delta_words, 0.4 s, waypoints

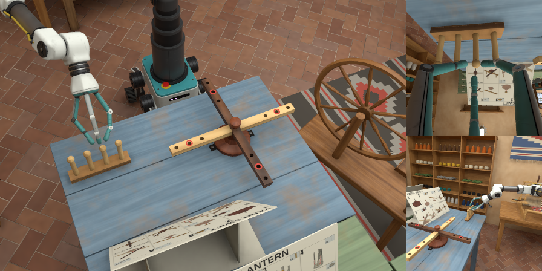R -269 1059 691, 26 65 -72, 92 -38 -1, 33, tips 0 -23 199, 20 11 199, -20 12 199. Base. Camera 1187, 4 83 56, 100 -5 0

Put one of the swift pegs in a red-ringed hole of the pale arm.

R right 4 down 3 tipnear 1 close 1t500500500i500500500m500500500 B500500500
